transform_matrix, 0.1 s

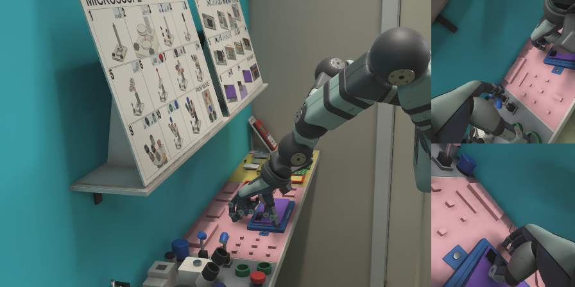R 519 74 19, 7 0 -100, 100 -2 7, 12, tips 14 23 88, 14 57 92, 5 37 62, -8 34 55. L 464 264 105, 0 0 -100, -99 17 0, 81, tips 13 7 104, 20 -86 105, 6 -87 105, -9 -33 55. Base. Camera 210 1266 591, 31 -91 -28, -95 -31 -5
right matrix: 0.021 0.997 0.072 0.519 1.000 -0.021 0.000 0.074 0.001 0.072 -0.997 0.019; gripper: 0.012; thumb: 0.014 0.023 0.088; index: 0.014 0.057 0.092; middle: 0.005 0.037 0.062; ring: -0.008 0.034 0.055
left matrix: -0.166 -0.986 -0.001 0.464 -0.986 0.166 0.004 0.264 -0.004 0.001 -1.000 0.105; gripper: 0.081; thumb: 0.013 0.007 0.104; index: 0.020 -0.086 0.105; middle: 0.006 -0.087 0.105; ring: -0.009 -0.033 0.055
base: 0.000 0.000 0.000

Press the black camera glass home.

right matrix: 0.021 0.997 0.072 0.520 1.000 -0.021 -0.002 0.072 -0.001 0.072 -0.997 0.020; gripper: 0.014; thumb: 0.014 0.021 0.091; ring: -0.008 0.034 0.054
left matrix: -0.166 -0.986 -0.002 0.465 -0.986 0.166 0.004 0.264 -0.004 0.003 -1.000 0.104; thumb: 0.013 0.007 0.105
